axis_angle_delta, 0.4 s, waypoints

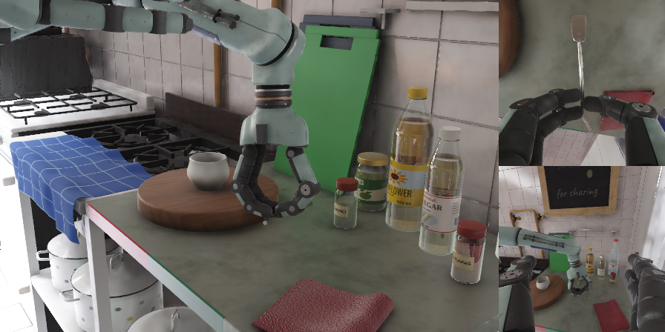R 560 86 427, 57 82 -7, 82 -57 -9, 152, tips 0 -92 177, 15 90 178, -15 90 178. L 705 324 85, 5 -15 -99, 93 -36 10, 0, tips 0 13 158, 15 -9 160, -15 -9 160. Camera 792 -493 429, -15 94 -30, 99 16 0

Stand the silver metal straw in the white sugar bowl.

right position: 0.0 0.0 0.0
left position: -2.6 5.1 5.9; rotation: -0.49 -0.07 0.87 25.4; thumb: 0.0 -0.2 -0.1; index: 0.0 0.2 -0.1; middle: 0.0 0.1 -0.1
